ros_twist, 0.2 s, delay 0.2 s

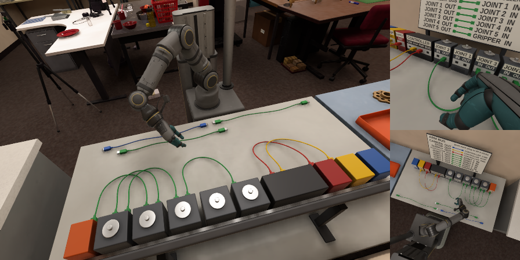R 427 -185 84, -3 57 -82, 100 6 1, 16, tips 13 19 105, 13 59 105, 5 36 62. Base. Camera 881 -183 611, -69 8 -72, 20 98 -9

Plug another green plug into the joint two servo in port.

twist: {linear: {x: 0.002, y: -0.006, z: -0.002}, angular: {x: 0.00, y: 0.00, z: 0.00}}
gripper: {position: 0.015}
thumb: {thumb_x: 0.000, thumb_y: 0.000, thumb_z: 0.000}
index: {index_x: 0.000, index_y: 0.000, index_z: 0.000}
middle: {middle_x: 0.000, middle_y: 0.000, middle_z: 0.000}
cmd_vel: {linear: {x: -0.049, y: 0.099}, angular: {z: 0.00}}
